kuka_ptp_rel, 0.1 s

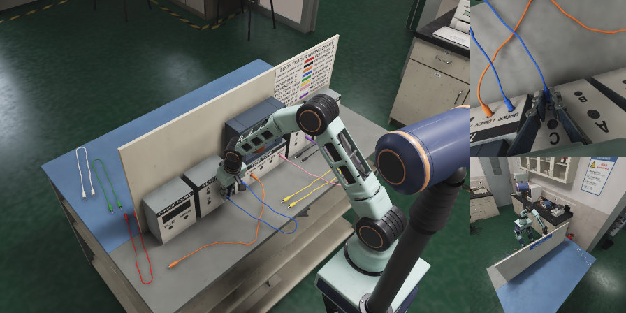R joints -1 41 12 100 -20 29 27, 584 85 901, 20 0 -98, 3 100 0, 11. Torso joints 399. Base. Camera -171 751 2096, 52 -49 -70, -68 -73 0

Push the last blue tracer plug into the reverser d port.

PTP_REL {A1 -0.02, A2 0.53, A3 0.06, A4 -1.00, A5 0.09, A6 0.52, A7 -0.19}
GRIP(0.0)
